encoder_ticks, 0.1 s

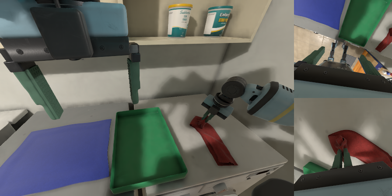R joints 84 77 -49 107 84 -86 91, 487 -440 915, 21 10 -97, -88 -43 -23, 7. L joints 145 9 -66 92 -61 115 -85, 366 4 1205, 0 0 -100, 0 -100 0, 110. Torso joints 382. Base. Head -18 33. Camera 207 -28 1305, 79 -26 -55, -32 -95 0
3000,2922,1495,3264,3009,1073,3082,7,3696,2152,1299,3090,1359,3353,1077,110,382,0,0,2048,1839,2427

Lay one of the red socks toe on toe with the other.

2946,2968,1486,3285,3019,1157,3074,6,3696,2152,1299,3090,1359,3353,1077,110,382,0,0,2048,1839,2427
